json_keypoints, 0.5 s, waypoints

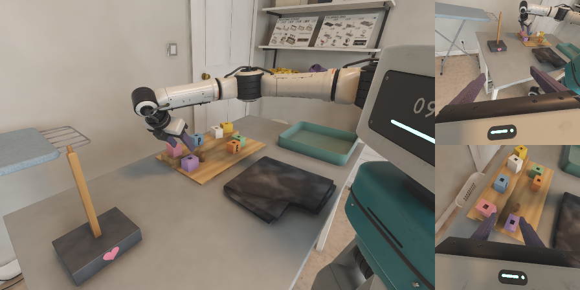R 542 -443 906, -25 -58 -78, -92 40 0, 68. L 420 324 1051, 29 -82 -50, -80 -49 33, 128. Base. Camera 404 257 1254, 1 -90 -44, -100 -2 2
{"right": {"points": [571.8, -373.4, 999.3, 581.8, -460.1, 906.1, 501.4, -425.2, 906.2]}, "left": {"points": [384.9, 422.3, 1111.1, 360.5, 288.0, 1075.9, 479.5, 360.9, 1026.5]}, "base": [0.0, 0.0, 0.000]}

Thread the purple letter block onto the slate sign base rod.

{"right": {"points": [597.0, -350.0, 977.5, 581.5, -437.1, 885.4, 514.0, -381.3, 885.6]}, "left": {"points": [384.8, 422.3, 1111.3, 360.4, 287.9, 1076.2, 479.4, 360.7, 1026.7]}, "base": [-0.1, 0.0, 0.000]}
